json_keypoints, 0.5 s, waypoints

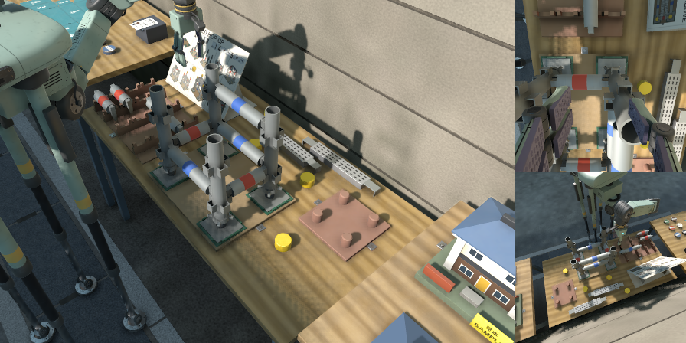R 560 -239 1087, 1 1 -100, 95 -32 1, 59. Base. Camera -365 -1079 1770, 61 39 -69, 54 -84 0
{"arm": {"points": [558.8, -240.4, 1207.0, 522.2, -226.5, 1086.8, 597.6, -251.8, 1087.2]}, "base": [0.0, 0.0, 0.000]}

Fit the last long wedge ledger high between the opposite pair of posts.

{"arm": {"points": [583.1, -119.8, 1062.4, 545.5, -106.3, 942.5, 620.9, -131.5, 942.3]}, "base": [0.1, 0.0, 0.000]}
